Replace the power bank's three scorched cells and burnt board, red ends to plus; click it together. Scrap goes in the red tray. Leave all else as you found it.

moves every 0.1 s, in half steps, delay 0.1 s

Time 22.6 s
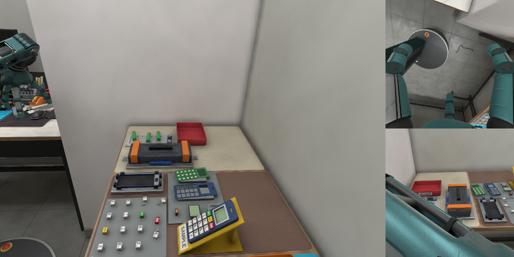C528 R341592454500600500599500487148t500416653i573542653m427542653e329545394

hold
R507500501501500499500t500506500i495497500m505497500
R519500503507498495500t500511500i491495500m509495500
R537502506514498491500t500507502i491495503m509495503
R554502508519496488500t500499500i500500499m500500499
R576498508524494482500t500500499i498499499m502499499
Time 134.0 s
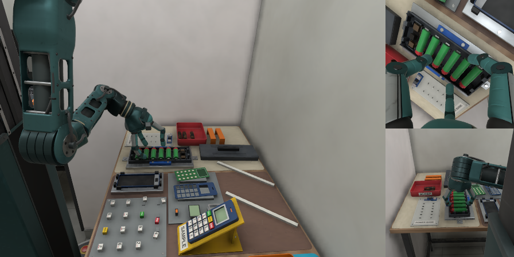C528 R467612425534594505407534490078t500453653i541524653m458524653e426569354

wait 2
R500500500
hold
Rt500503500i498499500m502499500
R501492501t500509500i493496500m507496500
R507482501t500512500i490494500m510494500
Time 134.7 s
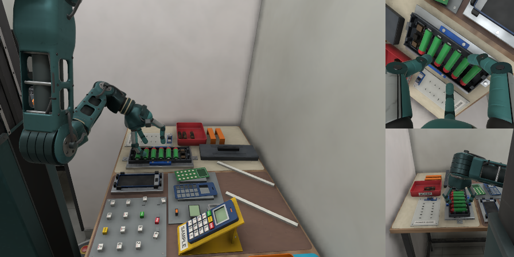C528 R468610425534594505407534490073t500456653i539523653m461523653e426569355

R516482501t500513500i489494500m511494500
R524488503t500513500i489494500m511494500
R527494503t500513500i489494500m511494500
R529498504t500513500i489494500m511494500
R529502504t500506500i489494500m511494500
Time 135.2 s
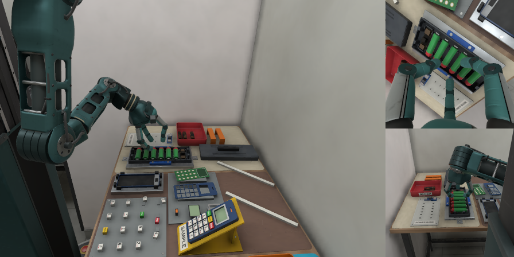C528 R473607425534594505407534490038t500475653i525514653m475514653e422569357

R531502504t500506500i495497500m505497500
R530502503i495497500m505497500
R530502503t500505498i496497498m505497498
R530502503t500510496i488493494m512493494
R529502504499502499500t500501500i498499500m502499500
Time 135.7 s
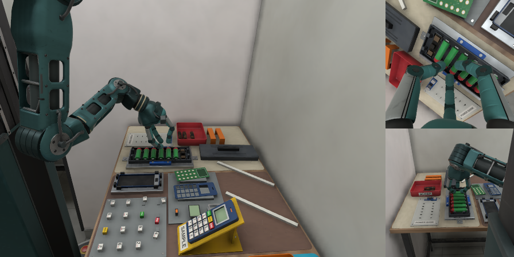C528 R481608426534594505407534490018t500484652i515509652m485509652e419571362

R529502504t500498501
R530502503
R530502503
R530502503
R530502503
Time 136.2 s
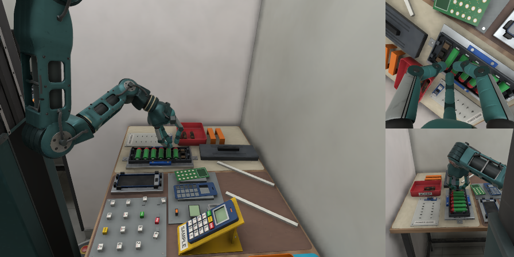C528 R488609427534594504407534490016t500483652i514508653m486508653e418572368

R529502504
R529504504
R530504505
R527510503
R523516502
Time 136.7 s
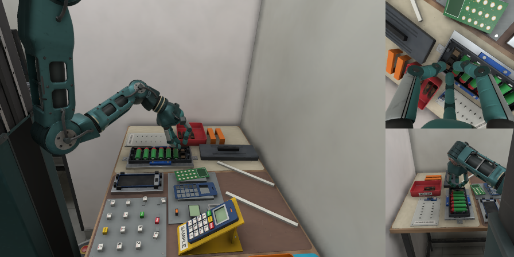C528 R496609428534594504407534490016t500483652i514508653m486508653e420573373

R516524501
R508528500
R503526500
R500520500
hold
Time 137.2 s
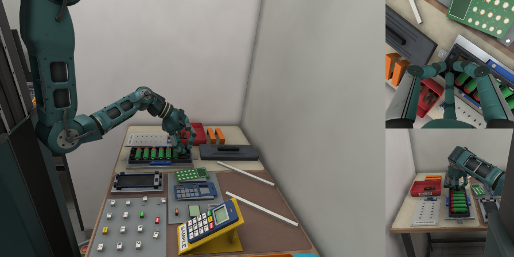C528 R499616428534594504407534490016t500483652i514508653m486508653e420573374

hold
hold
Ri496498500m504498500
hold
hold
hold
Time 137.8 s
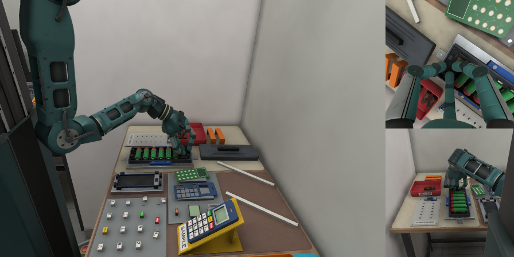C528 R499616428534594504407535490011t500483652i511506653m489506653e420573374

R500502500
Ri498499499m501499499
hold
Ri497499499
Rm501499499
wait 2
R500494500m501499500
R500488500
R500480500i501500500m500500501
R500472503
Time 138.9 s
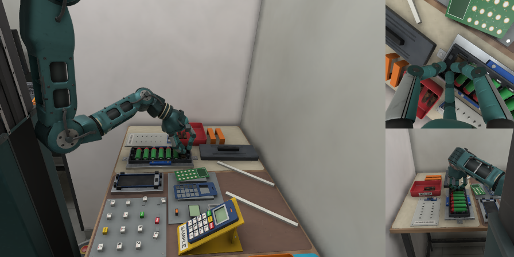C528 R499614428534594504407535490010t500483652i510506652m489506653e420573374

R504460514500498500500i502501500m501499500
R507452531500494500500m500500499
R515464559500486500500i501500500
R522484584499480501500
R526496601499476501500i499500500
